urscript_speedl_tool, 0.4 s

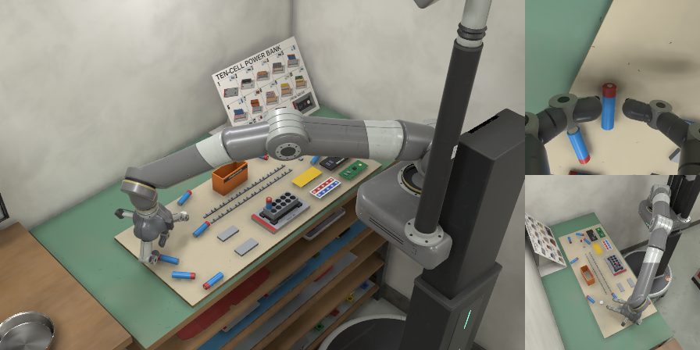R -301 1228 1164, 4 99 11, 31 -12 94, 19, tips 0 -22 158, 30 125 157, 0 20 160, -30 124 157. Base. Camera 1278, 0 63 77, 100 0 0

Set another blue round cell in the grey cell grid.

speedl(in_tool([0.004, -0.003, 0.033, 0.00, 0.00, 0.02]), a=5)
rq_move(222)
set_thumb([0.000, 0.000, 0.000])
set_index([0.000, 0.000, 0.000])
set_middle([0.000, 0.000, 0.000])
set_ring([0.000, 0.000, 0.000])
set_base([0.000, 0.000, 0.000])
